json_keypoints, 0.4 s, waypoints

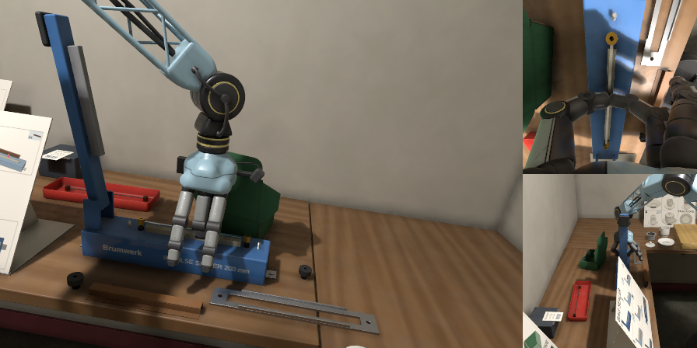R 708 -24 80, -1 0 -100, -94 -34 1, 0, tips 0 -11 157, 30 105 171, 0 7 159, -30 105 171. Camera 201 -344 437, 87 36 -34, 43 -90 12
{"arm": {"points": [709.5, -24.2, 199.9, 717.4, -20.9, 79.8, 698.6, -27.7, 80.0], "thumb": [0.0, -10.8, 157.0], "index": [30.3, 105.3, 171.0], "middle": [0.0, 6.6, 159.0], "ring": [-30.3, 105.0, 170.6]}}

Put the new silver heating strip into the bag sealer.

{"arm": {"points": [709.4, -24.2, 193.5, 717.3, -20.9, 73.4, 698.5, -27.6, 73.7], "thumb": [0.0, -10.6, 157.1], "index": [30.3, 105.0, 171.2], "middle": [0.0, 4.6, 157.9], "ring": [-30.3, 105.8, 170.5]}}
